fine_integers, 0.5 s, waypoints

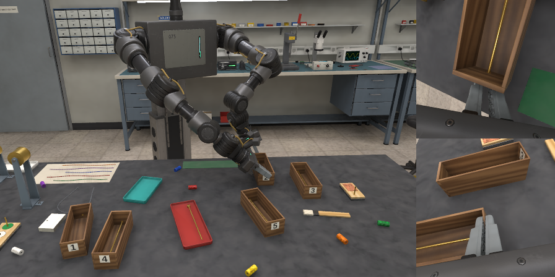R 691 59 49, 38 68 -62, 88 -48 0, 3. L 509 148 22, 31 29 -90, -43 -80 -41, 11. Base. Camera 1514 -667 635, -81 46 -37, 50 87 -2
69117,5862,4905,-21421,-12744,-10332,254,50906,14845,2234,-26520,7122,-3287,1064,0,0,0

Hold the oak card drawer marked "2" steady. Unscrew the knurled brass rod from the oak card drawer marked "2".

69164,5927,4847,-21432,-12810,-10293,0,51220,15564,2096,-35343,8332,-265,0,0,0,1
